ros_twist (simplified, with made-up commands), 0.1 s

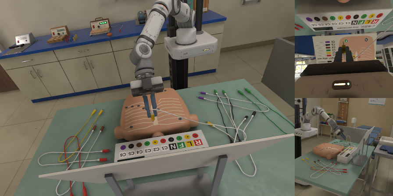R 841 -391 989, 77 -2 -64, 1 100 -1, 11. Base. Camera 1243 -415 1374, -79 3 -62, 15 98 -14

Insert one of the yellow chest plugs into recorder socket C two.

twist: {linear: {x: 0.004, y: -0.011, z: -0.215}, angular: {x: 0.01, y: -0.02, z: -0.02}}
gripper: {position: 0.000}
cmd_vel: {linear: {x: 0.000, y: 0.000}, angular: {z: 0.00}}
